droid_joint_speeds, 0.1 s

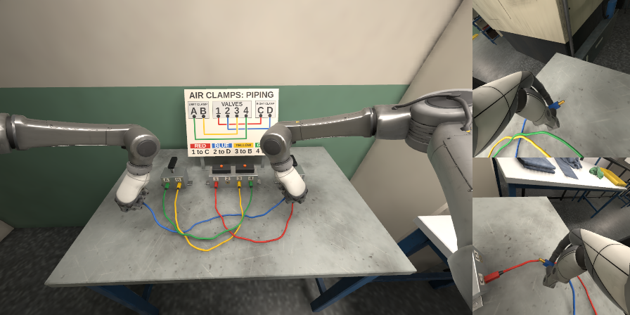R joints 90 52 -95 100 -79 93 29, 515 -193 98, 26 3 -97, -77 -59 -22, 0, tips 18 39 121, 19 62 122, 7 49 68, -11 46 60. L joints 88 69 -99 104 -80 92 26, 498 323 98, 26 4 -96, 87 -43 22, 0, tips 18 -39 121, 19 -62 122, 7 -49 68, -11 -47 61. Torso joints 719. Base. Camera 142 0 579, 78 -2 -63, -2 -100 0

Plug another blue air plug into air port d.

[0.09, 0.06, -0.11, 0.18, -0.37, 0.10, -0.45, 1.00, 0.000, 0.000, 0.000, 0.000, 0.000, 0.000, 0.000, 0.000, 0.000, 0.000, 0.000, 0.000, 0.07, -0.36, 0.11, 0.18, -0.11, 0.02, 0.14, 1.00, 0.000, 0.000, 0.000, 0.000, 0.000, 0.000, 0.000, 0.000, 0.000, 0.000, 0.000, 0.000, -0.002, 0.000, 0.000, 0.00]
